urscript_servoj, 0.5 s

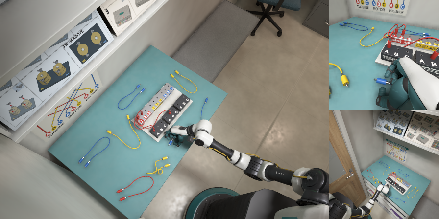R joints 20 11 85 31 -61 19, 580 -222 -1, 11 52 -85, 98 -20 0, 14, tips 17 26 107, 17 67 108, 7 43 73, -10 40 65, -21 39 58. Torso joints 398. Base. Camera 513 154 1272, 13 -39 -91, -90 -43 5
servoj([0.3429, 0.1889, 1.4876, 0.5364, -1.0631, 0.3292])
rq_move(218)
set_thumb([0.017, 0.026, 0.107])
set_index([0.017, 0.067, 0.108])
set_middle([0.007, 0.043, 0.073])
set_ring([-0.010, 0.040, 0.065])
set_little([-0.021, 0.039, 0.058])
set_torso([0.398])
set_base([0.000, 0.000, 0.0000])

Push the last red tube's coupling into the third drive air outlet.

servoj([0.3456, 0.1945, 1.5183, 0.5332, -1.0921, 0.3476])
set_thumb([0.017, 0.026, 0.106])
set_ring([-0.010, 0.040, 0.066])
set_little([-0.021, 0.040, 0.059])
set_base([0.000, 0.000, -0.0003])
